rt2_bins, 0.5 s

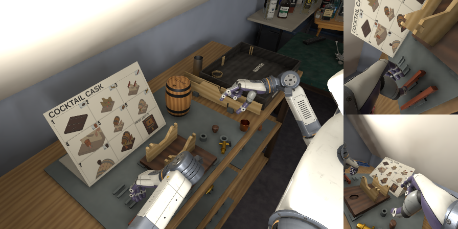R 445 -306 1010, 34 55 -76, 74 34 58, 46, tips 15 5 125, 15 88 125, 6 44 74, -10 41 66, -21 39 60. L 470 136 887, 0 37 -93, -100 0 0, 28, tips 15 -25 124, 21 -68 125, 4 -68 126, -13 -69 122, -28 -71 109. Camera 118 442 1653, 48 -58 -66, -77 -63 0

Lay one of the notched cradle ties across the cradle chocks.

0 128 128 128 128 128 128 133 128 128 128 128 128 128 128 128 128 128 128 128 128 128 128 129 139 102 129 126 128 181 128 128 128 128 128 128 128 128 128 128 128 128 128 128 128
